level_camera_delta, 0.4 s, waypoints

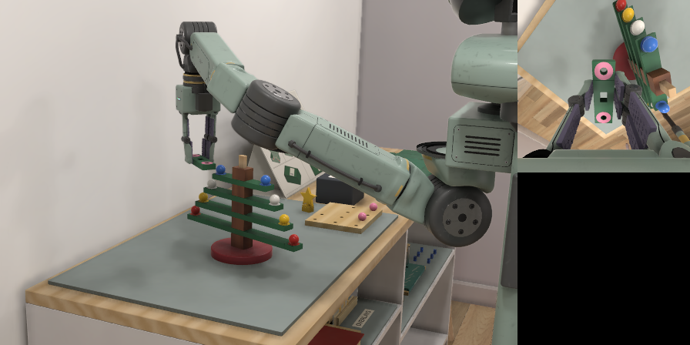R -124 338 1553, 0 100 -1, 91 0 40, 29. Base. Camera 585, 0 24 97, 100 -2 0

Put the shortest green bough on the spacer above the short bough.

R577465540501462500491 B500500500
